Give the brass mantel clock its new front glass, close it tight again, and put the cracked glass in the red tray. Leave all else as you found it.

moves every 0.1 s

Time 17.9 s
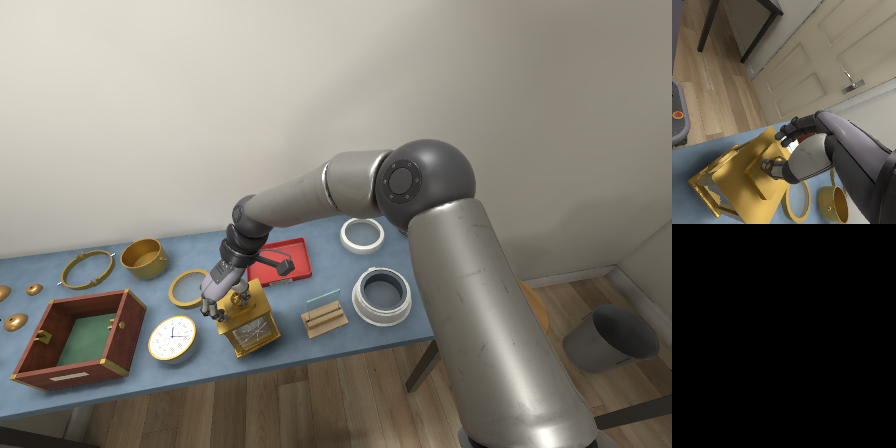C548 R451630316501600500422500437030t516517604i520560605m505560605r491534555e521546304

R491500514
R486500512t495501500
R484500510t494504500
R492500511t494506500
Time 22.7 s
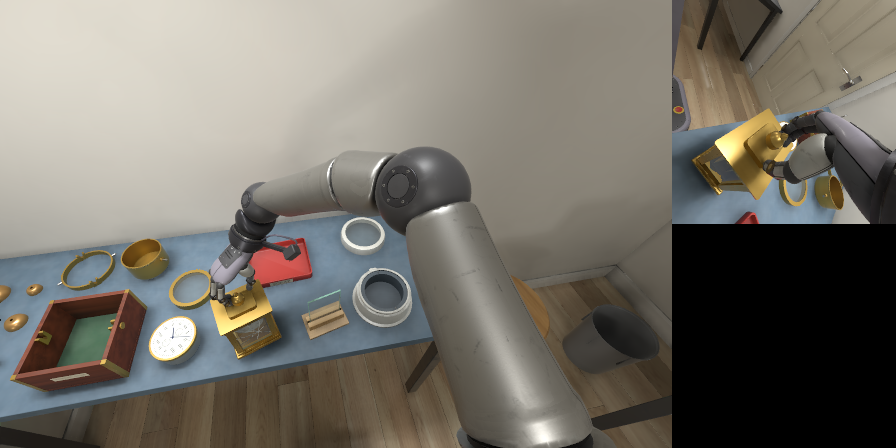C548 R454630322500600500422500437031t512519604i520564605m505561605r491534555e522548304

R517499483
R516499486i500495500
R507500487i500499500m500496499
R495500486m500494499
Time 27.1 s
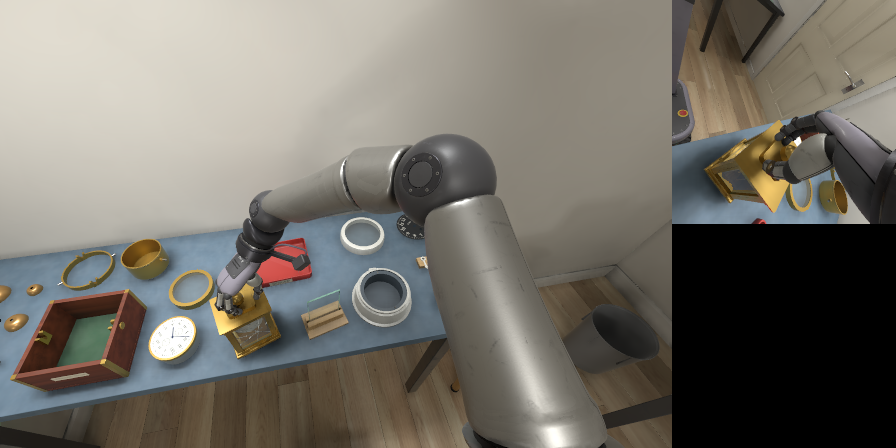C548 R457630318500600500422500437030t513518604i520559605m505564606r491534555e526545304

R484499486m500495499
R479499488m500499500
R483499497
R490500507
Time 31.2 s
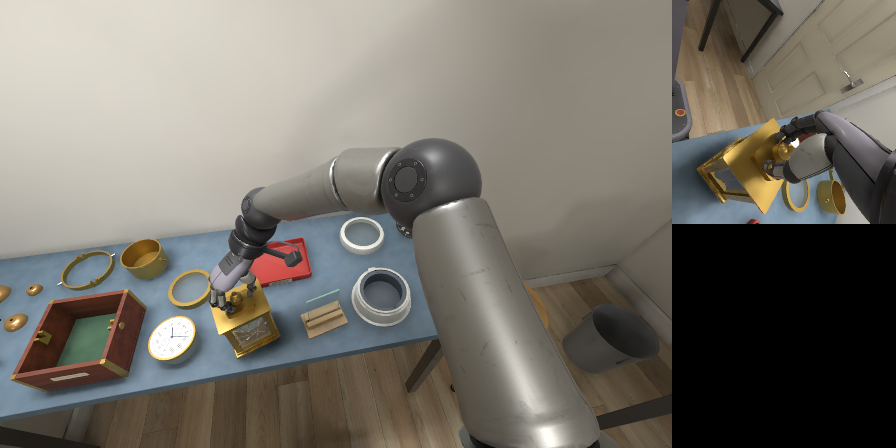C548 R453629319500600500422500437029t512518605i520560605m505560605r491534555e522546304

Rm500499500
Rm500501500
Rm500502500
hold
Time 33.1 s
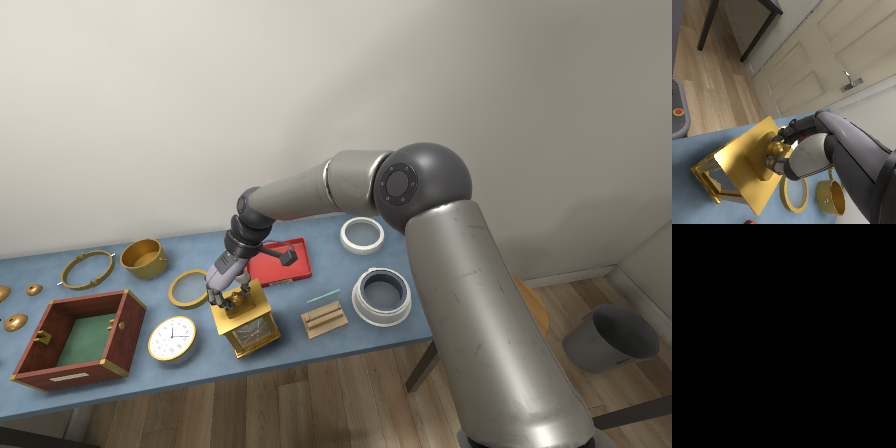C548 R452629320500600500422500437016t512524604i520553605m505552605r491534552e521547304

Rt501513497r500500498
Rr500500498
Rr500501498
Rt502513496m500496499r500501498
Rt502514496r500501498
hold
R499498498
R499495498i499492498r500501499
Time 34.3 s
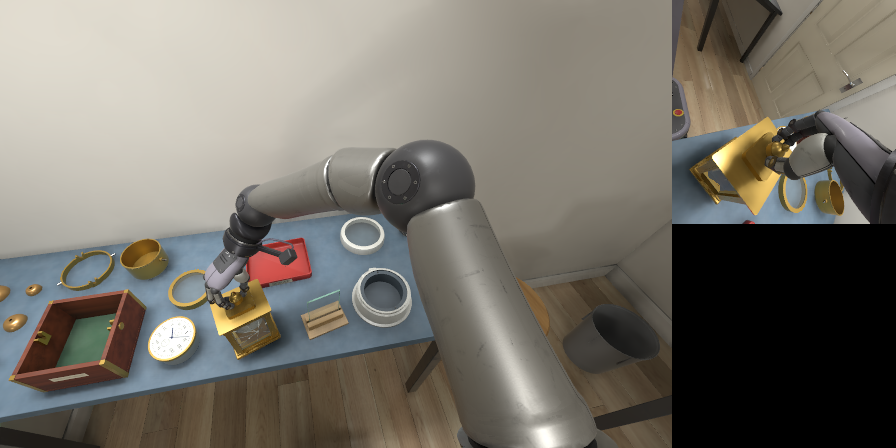C548 R452628319500600500422500437016t512524605i521553606m505552605r491536547e521546303

hold
hold
hold
hold
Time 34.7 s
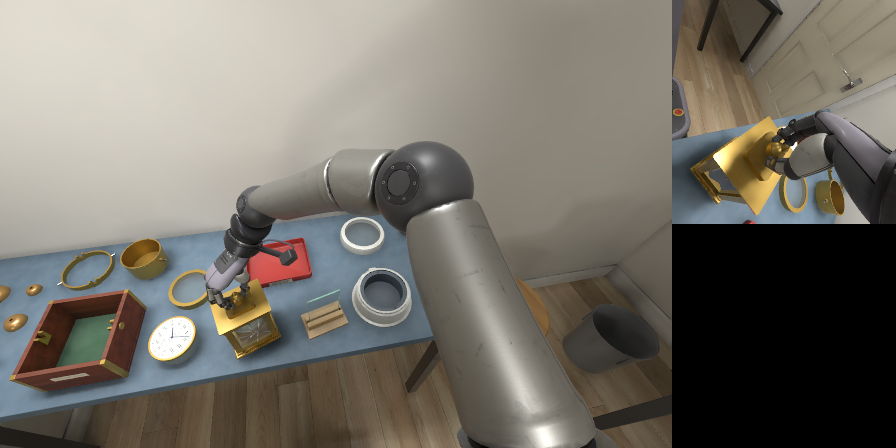C548 R452629320500600500422500437016t512524605i521553606m505552605r491536547e521546303

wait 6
Rt501508498i499496499m500498499
R500500498t500501500i500499500m500499500
Rt500499500i500501500m500501500
R500499496t500498500i500503500m500503500
R499500487t500497500i500504500m500504500
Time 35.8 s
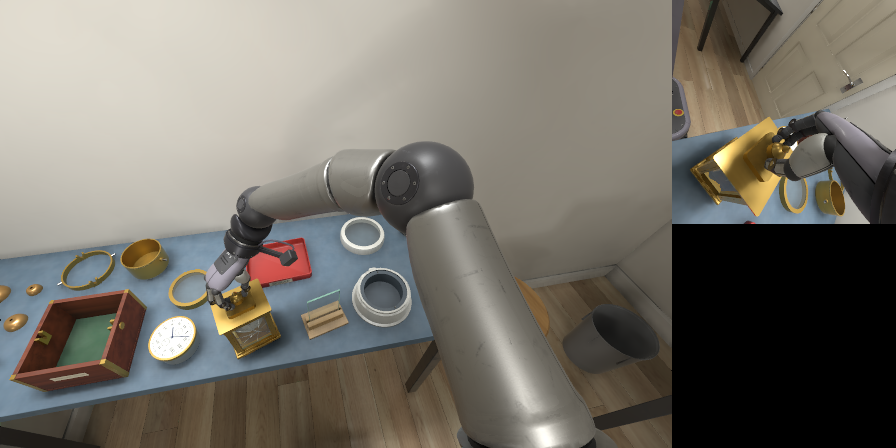C548 R452629319500600500422500437020t511521605i521554606m505553605r491536547e521546304

R498500479t501495500i500508500m500507500r500499502
R497500485i499506499r500499504
R496500498t503500499i499503499r500499504
R493499510t502502499r500499505
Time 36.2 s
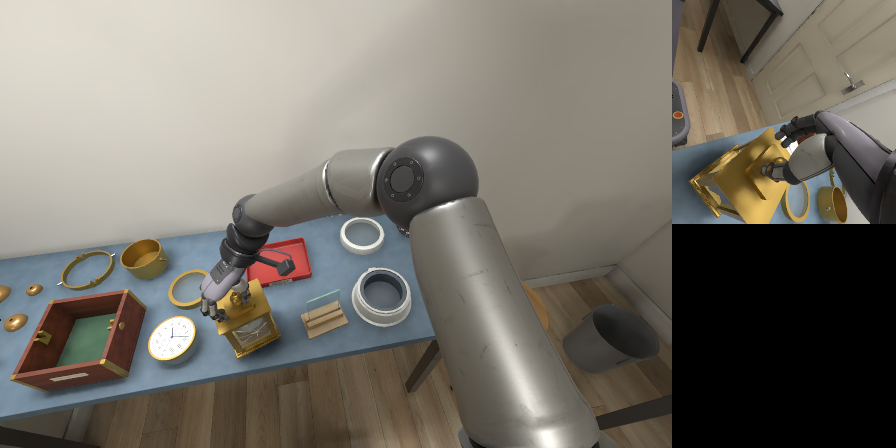C548 R451629315500600500422500437033t512514605i520561605m505560605r491535550e521545303

R490500513t501503499r500499504
R487500512501500500500t498504499
R485500510t497505499r500500502
R492499511t496507499
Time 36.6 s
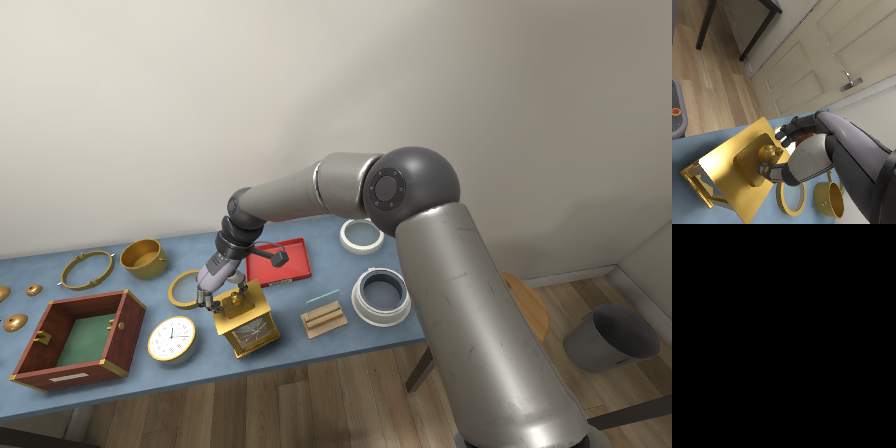C548 R447629320500600500422500437034t514514604i520561605m505560605r491534555e517548303

R503499514t498507499
R514499516t499503500
R518500514t500500501
R514500503
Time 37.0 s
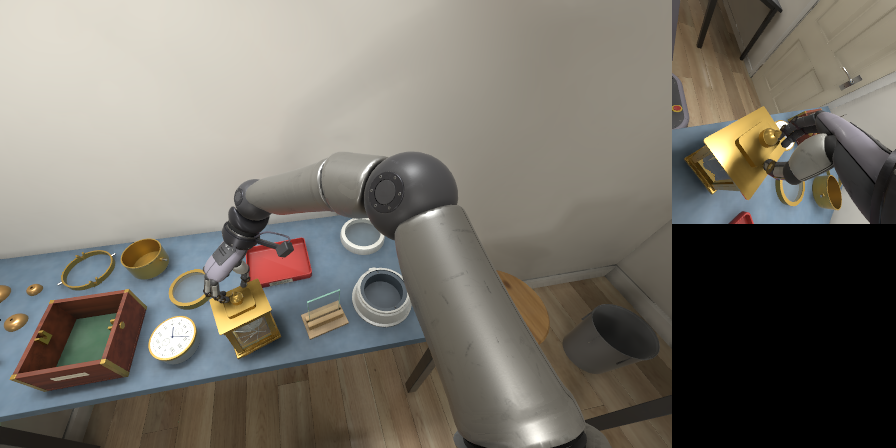C548 R450629324500600500422501437028t512519604i520561605m505560605r491534555e519550305

R510499491
R510499483t500499500i500498500
R514499481i500495500
R516499485i500494500
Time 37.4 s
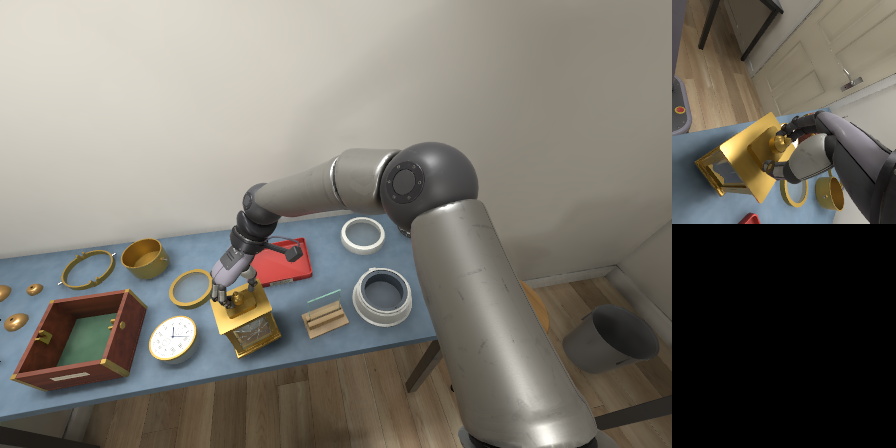C548 R454629322500600500422501437031t512518604i520564605m505561605r491534556e524546304

R515500487m501498500
R506500488i500499500m501495499
R494500487i500501500m500494499
R483499486
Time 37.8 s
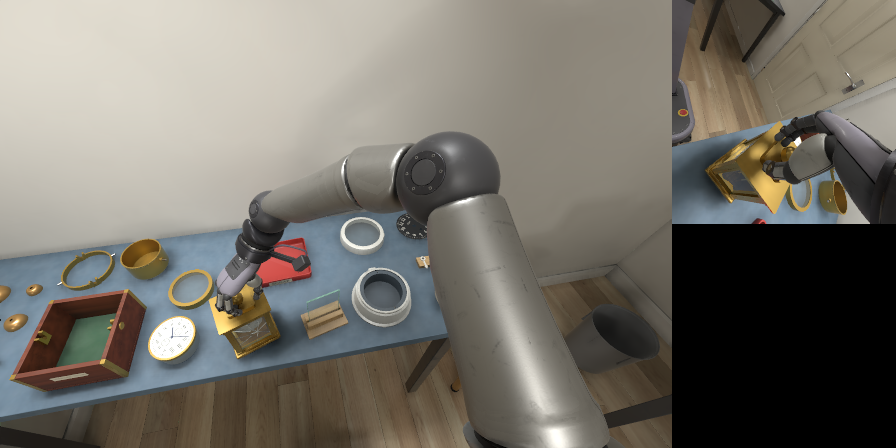C548 R457629317500600501422500437029t512518604i520559605m505560605r491534556e525544303

R479499488i500501500m500499500
R484499497m500501500
R490500507
R492500512
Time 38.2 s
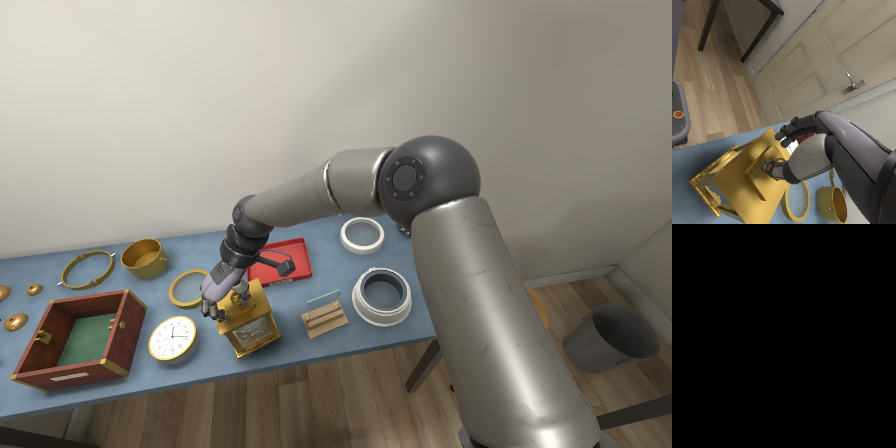C548 R451629315501600500422501437030t514517604i520560605m505560605r491534556e522545303

R491500514
R486500511t497503500
R486500507t497505500
R500499502t499506499
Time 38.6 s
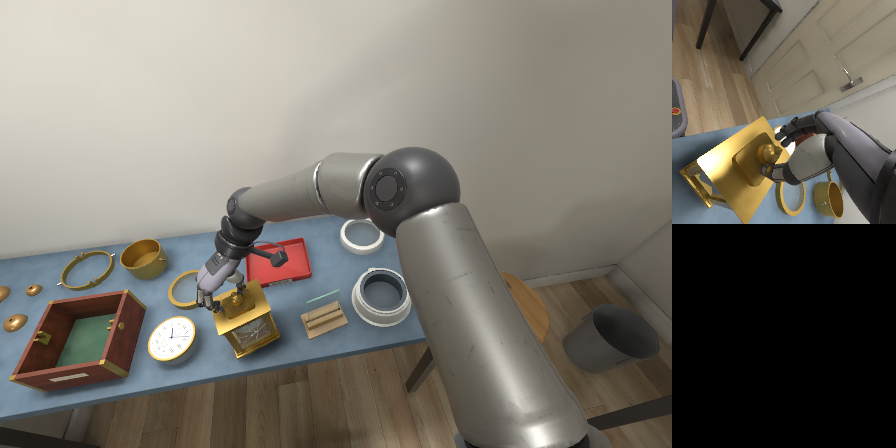C548 R448629320501600500422501437033t511515605i520560605m505560605r491534556e518548303

R515499498
R518499497t501504499
R511499498t502503500
Rt501500500
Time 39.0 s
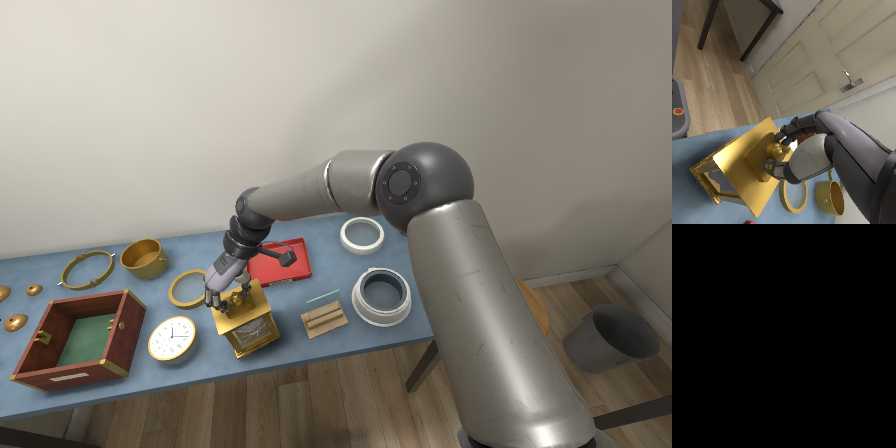C548 R452629319500600500422500437027t512520604i520560605m505560605r491534556e521547304

hold
Rt501498500
hold
hold
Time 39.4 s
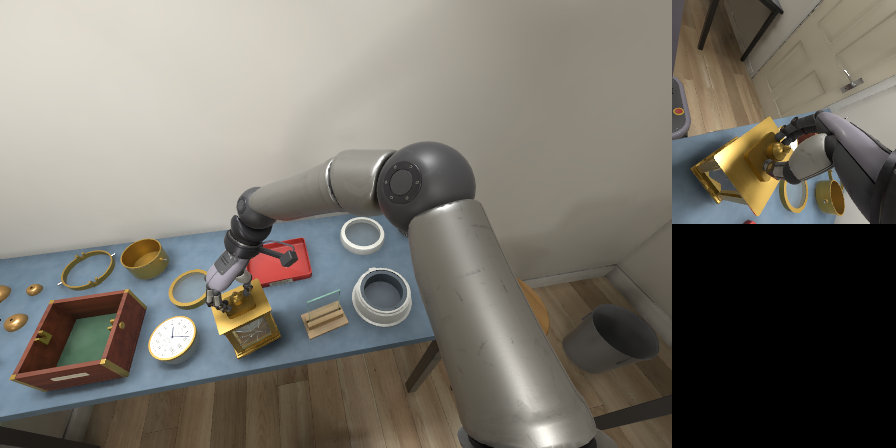C548 R452629320500600500422501437029t512519604i520560605m505560605r491534556e522547304

hold
hold
Rt500504500i500495500m500496500
R500500499
Ri500495500m500495500
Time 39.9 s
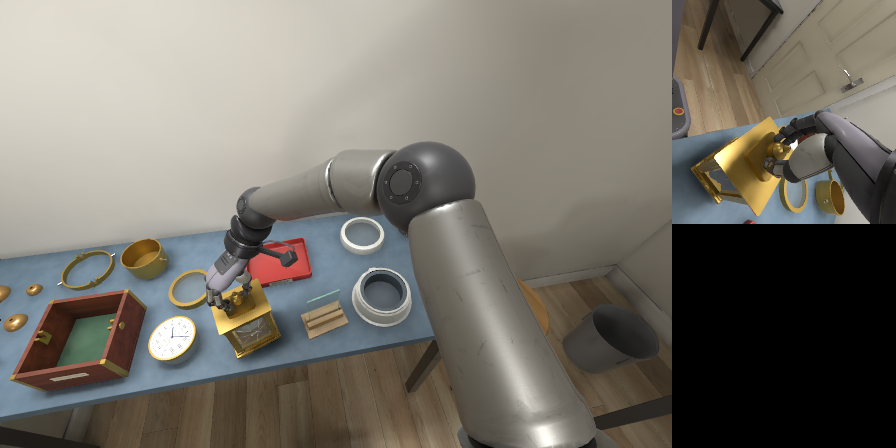C548 R452629320500600500422501437023t513521604i520556605m505557605r491534556e522547304

Rt500503500i500495500m500495500
Rt500498500i500495500m500495500
Rm500495500
Rt500503499i500498499m500499499
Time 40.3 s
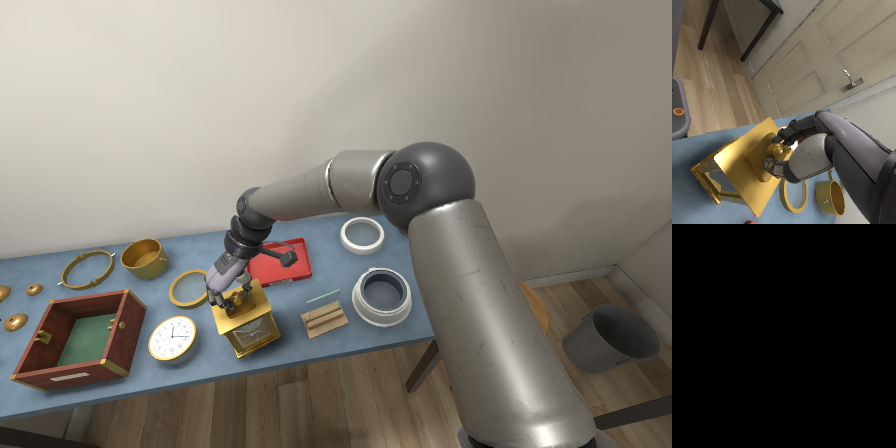C548 R452629320500600500422501437020t513520604i520552606m505553606r491534556e522547304

Rt501509498i499496498m500498498r500500498
Rt501513497i499494498m500496497
Rm500495498r500500497
hold
Ri499493498r500500498
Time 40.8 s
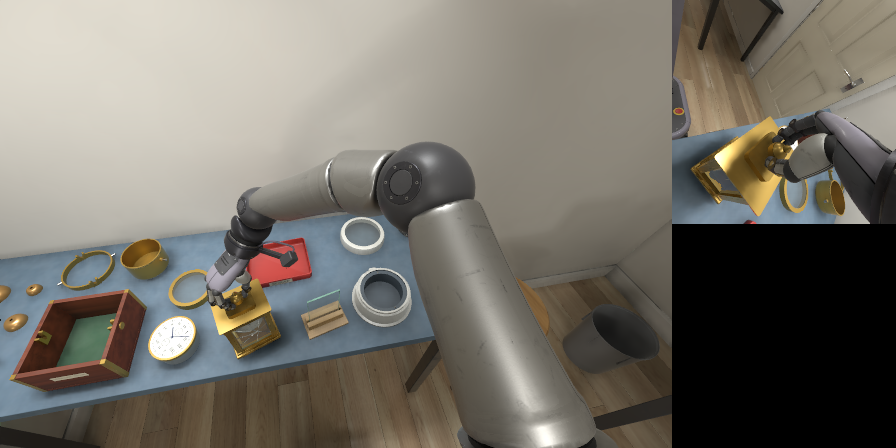C548 R452629320500600500422501437017t513523604i520552605m506553605r491534552e522547304

Rr500500498
Rr500500498
hold
Rr500501498
hold
hold
Rr500501498
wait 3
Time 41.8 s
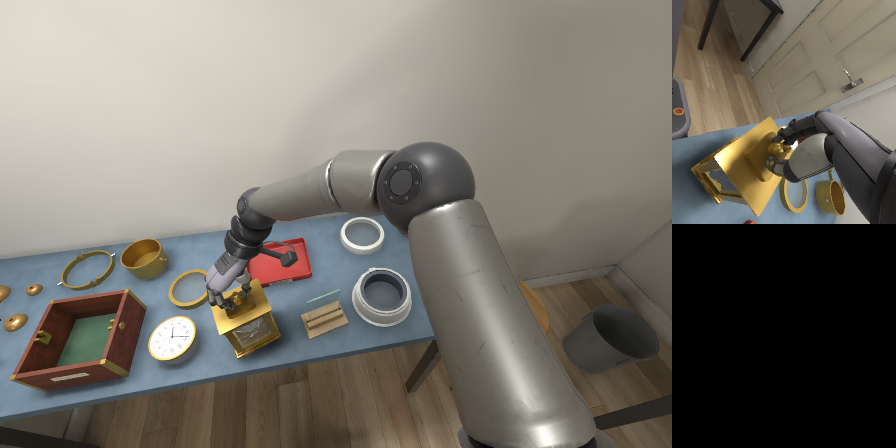C548 R452629320500600500422501437017t513523604i520552605m506553605r491536547e522547304

R501498499
R501496499
R500494499
R500492499
R500491499
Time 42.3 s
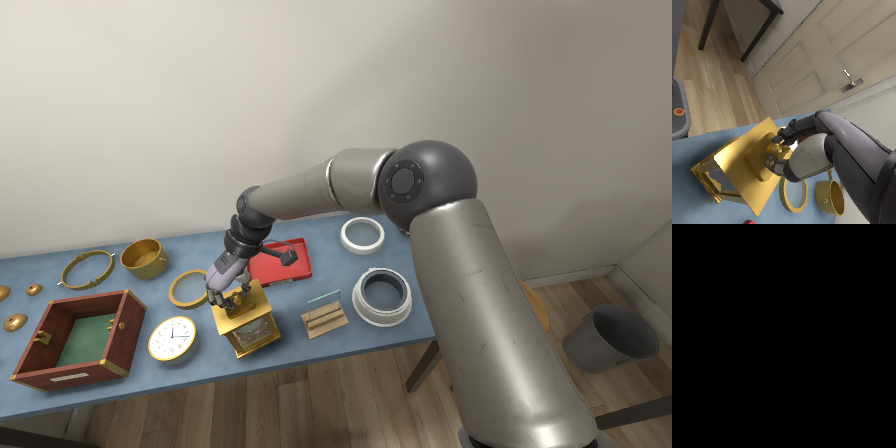C548 R452628319501600500422501437017t513523604i520552605m506553605r491536547e522546303

hold
hold
hold
hold
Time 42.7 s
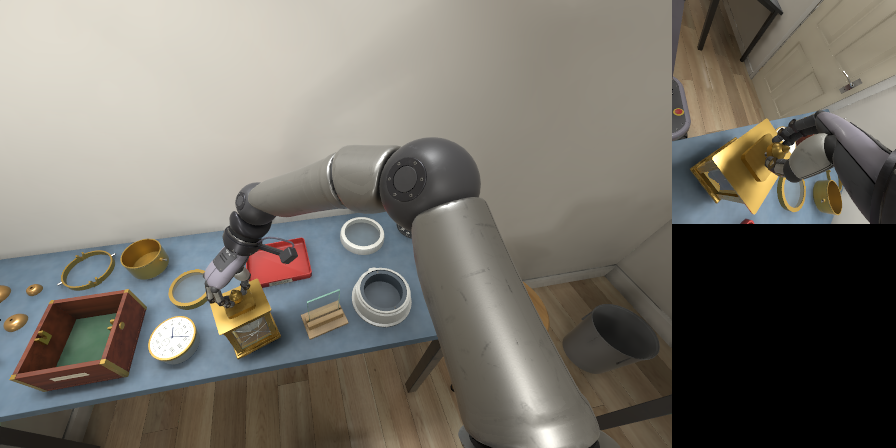C548 R452627320500600500422501437017t513523604i520552605m506553605r491536547e522545303

hold
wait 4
R502490502
R506483507
R516489518
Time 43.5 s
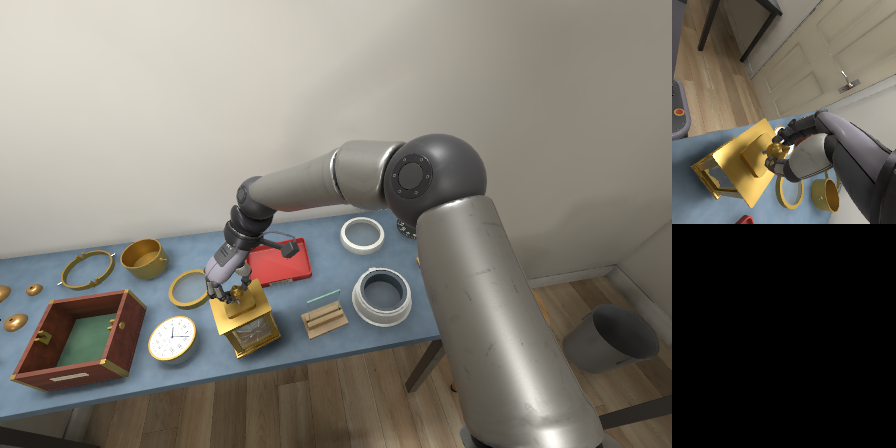C548 R453624321500600500422501437017t513523604i520552605m506553605r491536547e523544303

R526503529
R533515537
R535521540
R534525539
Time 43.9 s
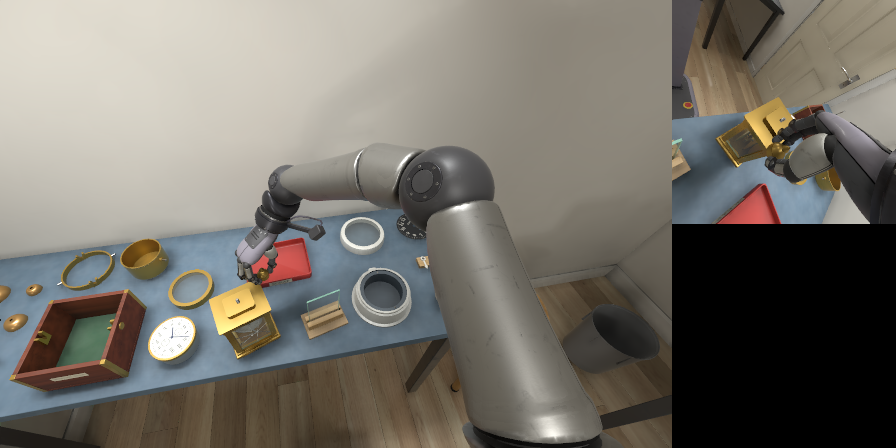C548 R465629334500600500422500437017t513523604i520552605m506553605r491536547e528549306

R531531535
R521541524t502511498m499496499
R512551513
R504557504
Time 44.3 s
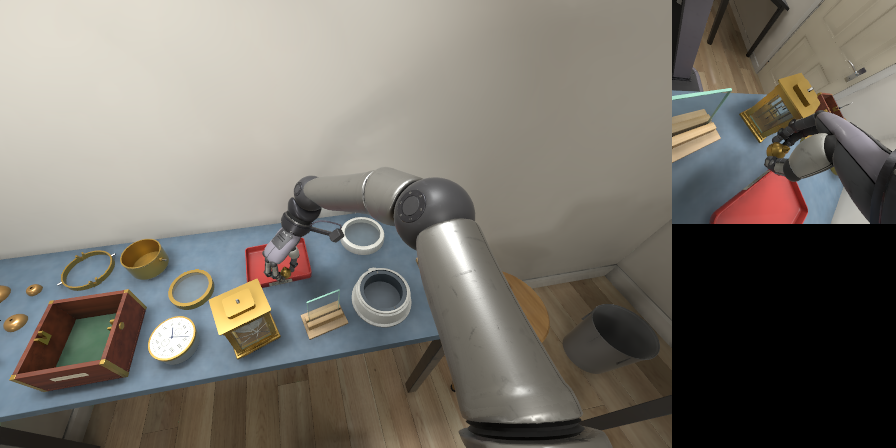C548 R472644343500600500422500437016t513523604i520552605m505553605r491536547e529562310

R500558500
R499554499
R499547498
R500536498
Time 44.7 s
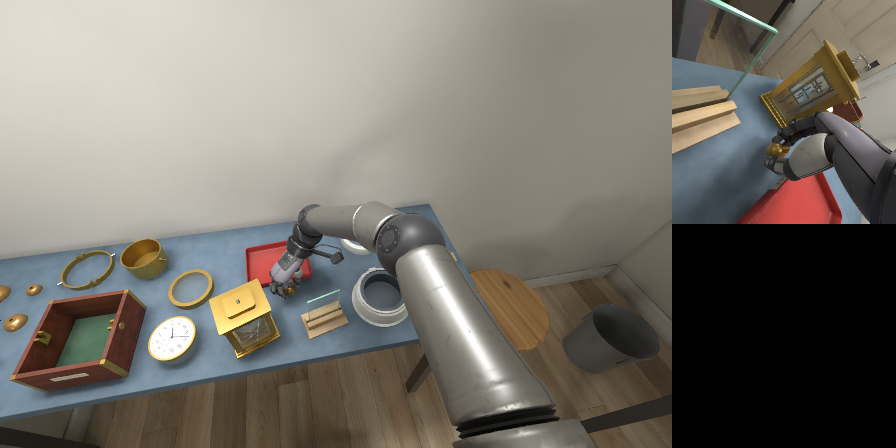C548 R472663343500600500422500437016t513523604i520552605m504553605r491536547e525578310

R500525499
R500514499t501507498i498494498m501498499
hold
hold
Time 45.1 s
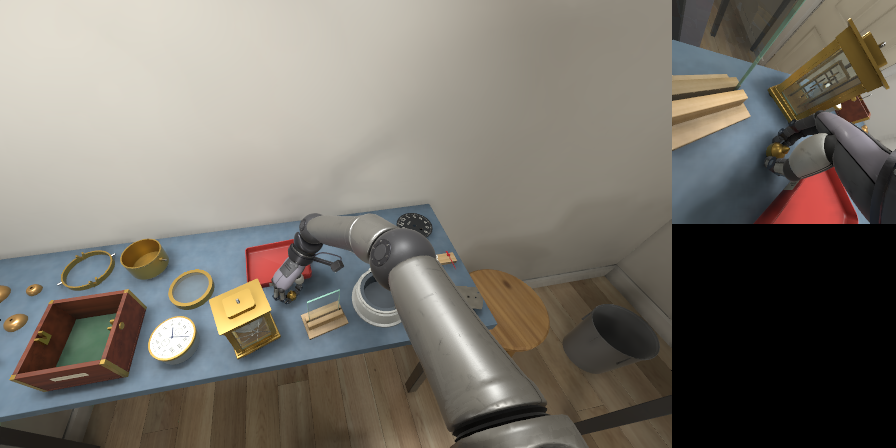C548 R472668343500600500422501437017t513523604i520552605m505553605r491536547e523584309

Ri499495498
hold
hold
Rt500504499i500497499m500499500
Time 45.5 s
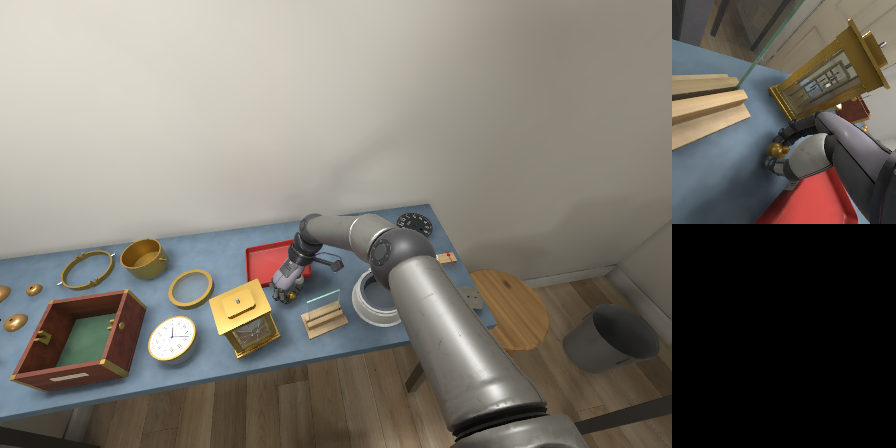C548 R472668343500600500422501437017t513523604i520553605m505553605r491536547e523584309

R500500499t500499500i500499500m500499500
R500499499t500498500i500501500m500501500
R499497499t500497500i500503500m500503500
R499489499t500497500i500504500m500505500
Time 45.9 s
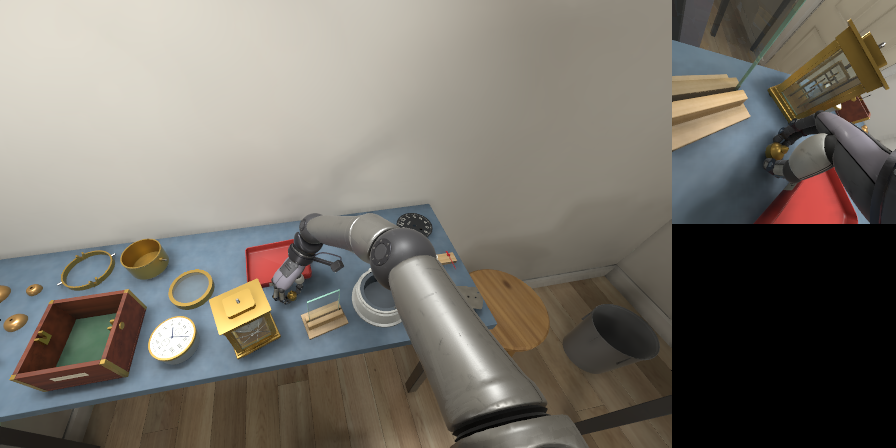C548 R472668343500600500422501437022t513520604i520555605m505555605r491536547e523584309

R499478499t500495500i500508500m500508500r500499502
R500462499t500497500r500499504
R500449499t500498500m500504500r500498505
R500439499i500502500m500502500r500499505
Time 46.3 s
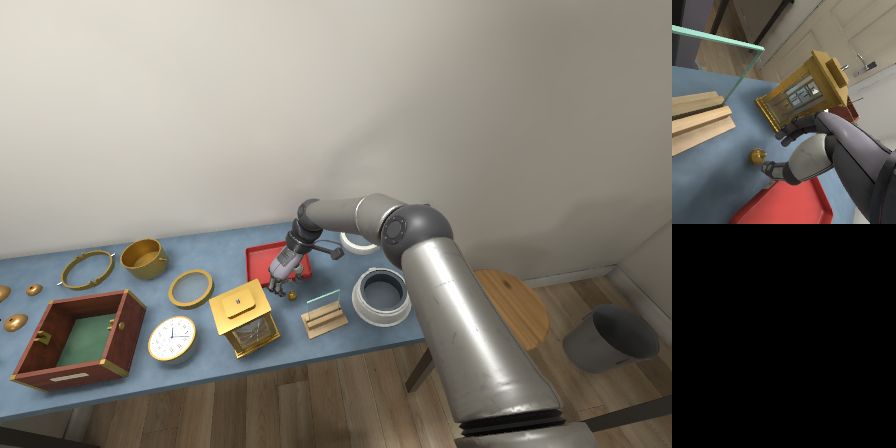C548 R472657343500600501422501437033t513516604i520562605m505562605r491534551e526574311

R499437498499501500500r500500504e510453497
R497445495496507501500e510459495
R494458493493513501500
R492472491492518502500
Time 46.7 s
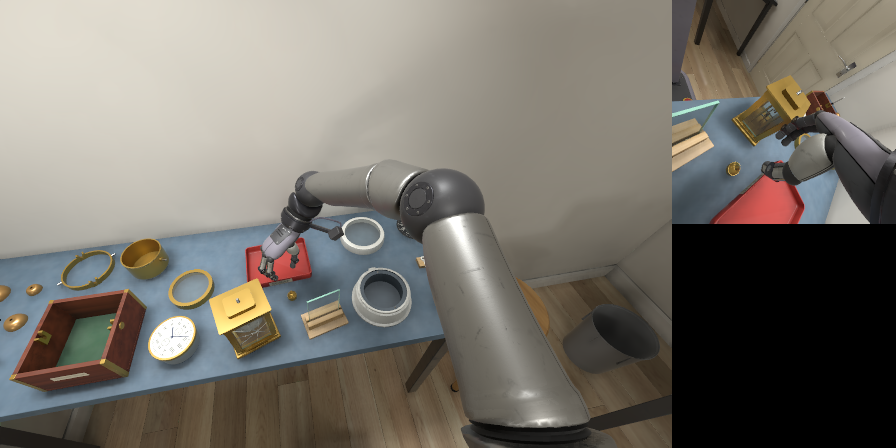C548 R471636341499600496416497445034t513516604i520563605m506563605r491534555e530559310

R492482491491520502500
R492487490491521502500
R492488490490521502500
R491488490491521502500
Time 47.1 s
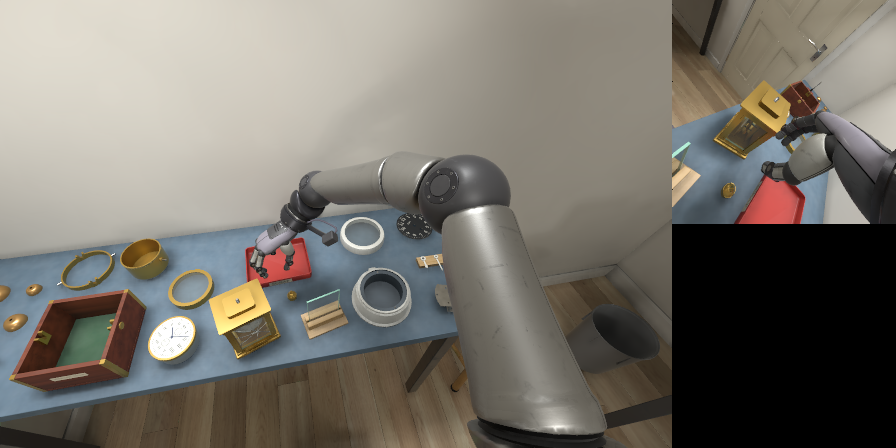C548 R468632338495599487407491466034t513516604i520563605m506563605r491534555e534553308

R492488490491521502500r500499501
R492488490491521502500
R492488490490521502500
R492488490491521502500
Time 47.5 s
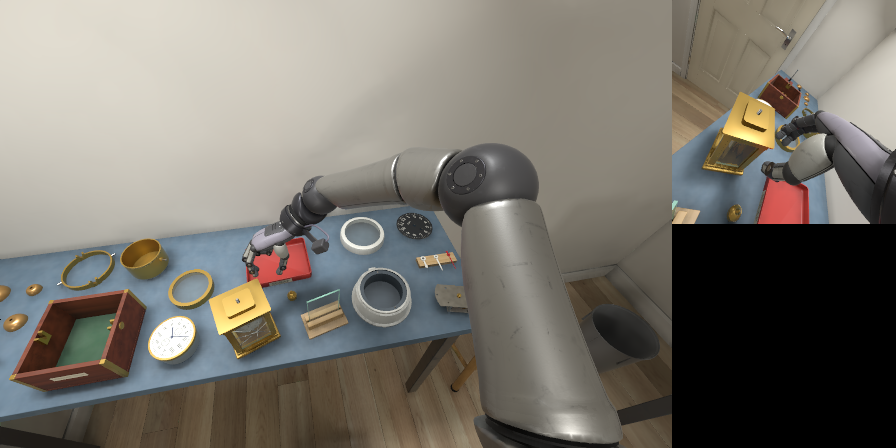C548 R465627334487596476401486496034t513516604i520563605m506563605r491533556e538549307

R492488490491521502500
R492488489491521502500
R492488489491521502500
R492488489491521501500
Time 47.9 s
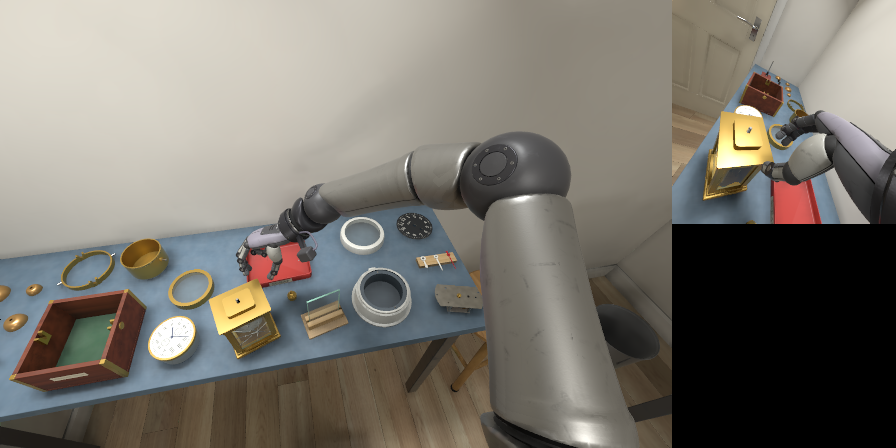C548 R462623331478593470404484523034t513516604i520563605m506563605r491533556e542545305

R492488489491521501500
R492489489490521502500
R492489489490521502500
R492488490491521502500
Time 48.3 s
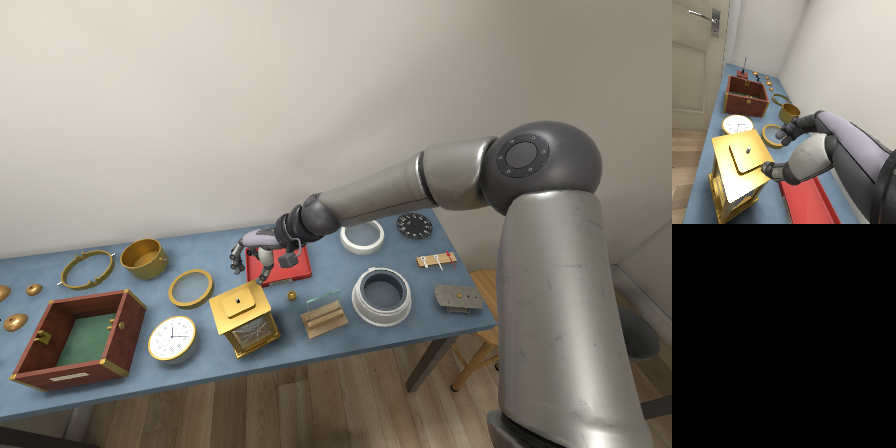C548 R459619327468588467414487549034t513516604i520563605m506563605r491533556e545541303

R492488490491521502500
R492488489491521502500
R492489488491521502500
R492489488491520502500
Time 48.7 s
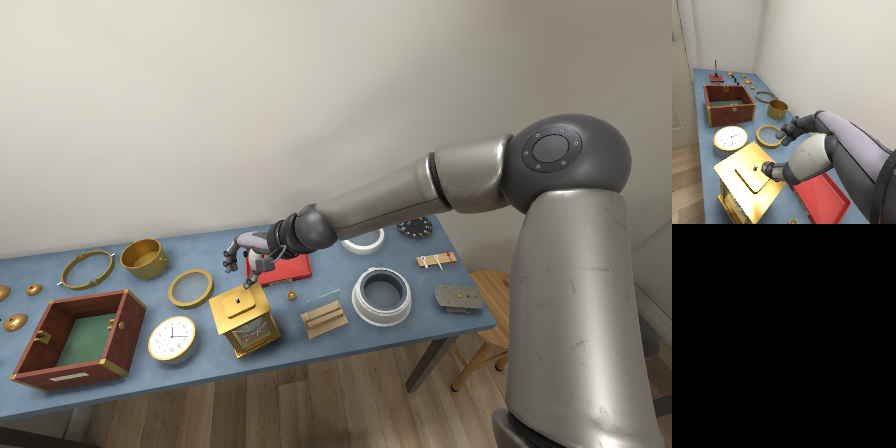C548 R456615323457584467430492571034t513516604i520563605m506563605r491533556e548538301

R492490489491520502500
R492495490491519501500
R493503491492518501500e507516508
R495514493495512501500e508525512
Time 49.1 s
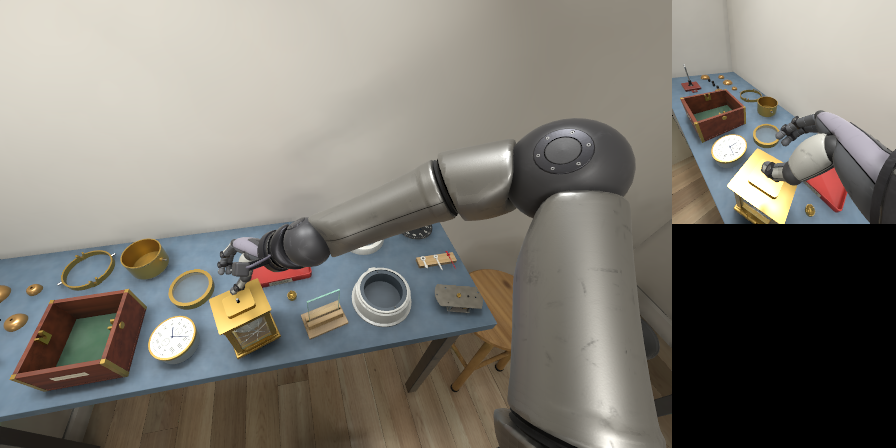C548 R453614320448580469448499586034t513516604i520563605m506563605r491533556e550540302

R498520496e508529513
R499517499
R499509499500501500500
R499502499
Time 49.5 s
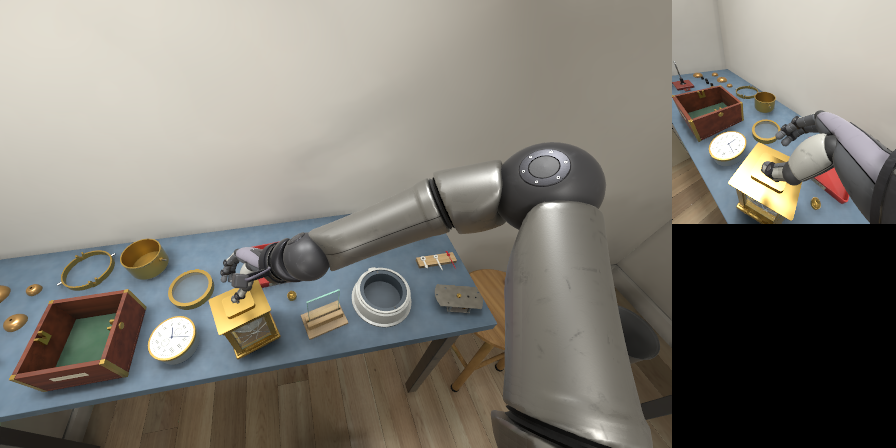C548 R453619320446579470451500587034t513516604i520563605m506563605r491533556e552548305

hold
hold
Rt500499500i500501500
Rt500494501i499508501m499493497
Rt499484501i496517501m499481483
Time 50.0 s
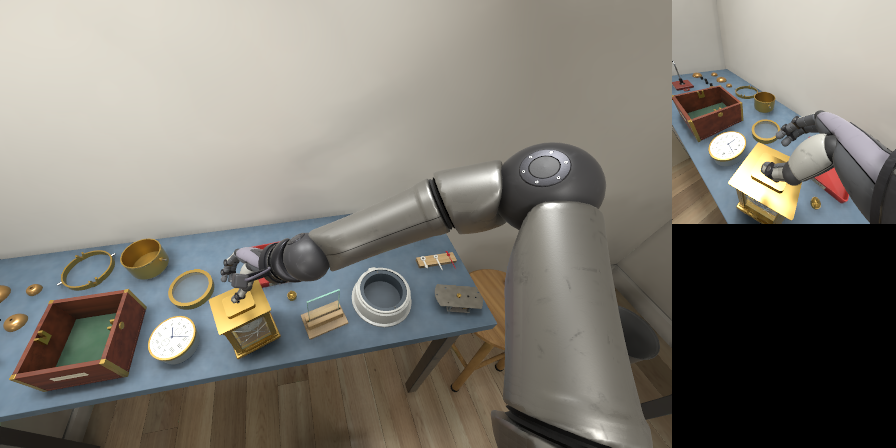C548 R453619320446579470451500587036t513514605i520565606m505561604r491533556e552548305

Rt500478499i496521499m499476467
Rt500480498i495518498m500484464
Ri498510498m501494479
Ri497504499m501499491
